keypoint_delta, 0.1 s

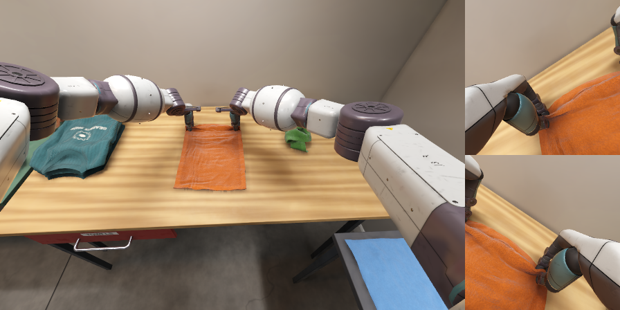R 14 652 777, 0 100 1, -4 -1 100, 0, tips 20 43 153, 31 63 154, 6 63 154. L -221 653 775, 1 100 1, 6 1 -100, 0, tips 21 -44 154, 30 -64 155, 6 -64 154. Base. Head 0 49. Camera 1497, 0 75 66, 100 0 0

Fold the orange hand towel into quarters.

R500481493500501507500500507t506540483i497476488m501488493 L501481494498500505498499505t505459481i498529486m501512493 B500500500
